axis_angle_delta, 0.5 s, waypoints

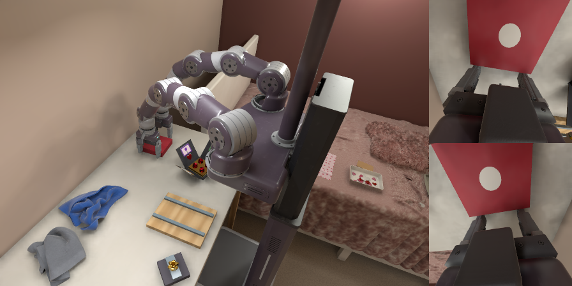R 547 -168 784, -1 0 -100, 99 14 -1, 70. L 525 -25 783, 0 1 -100, -99 -14 0, 84. Base. Camera -121 749 1676, 29 -71 -63, -89 -44 9

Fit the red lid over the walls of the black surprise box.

right position: 0.0 0.3 15.9; rotation: 0.99 -0.12 -0.07 0.3
left position: 0.2 -0.4 16.1; rotation: -0.88 -0.46 -0.14 0.4
base: 0.0 0.0 0.0
